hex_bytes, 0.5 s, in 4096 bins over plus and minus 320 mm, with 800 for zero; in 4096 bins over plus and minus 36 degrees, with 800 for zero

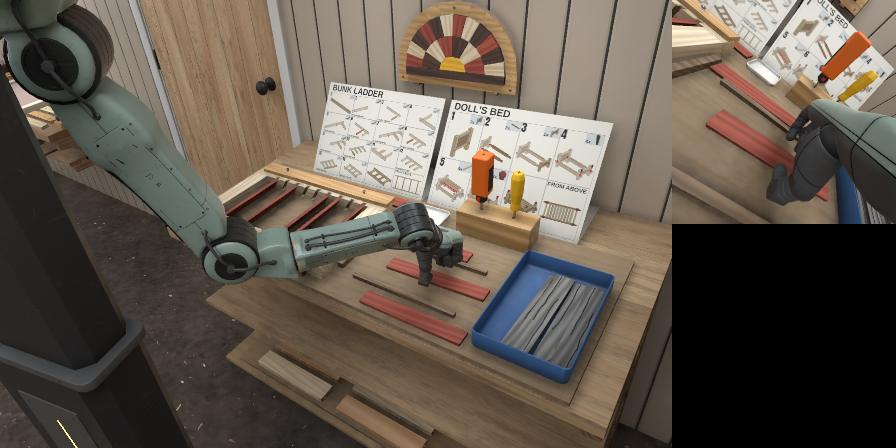R 143 785 922, 3 100 4, 59 -5 80, 28, tips 22 23 129, 22 89 130, 8 52 89, -13 49 79. Camera 1642, -7 56 83, 99 12 0

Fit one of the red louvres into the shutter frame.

8027F98AF800800800C0F800800800800800800800800800800800800
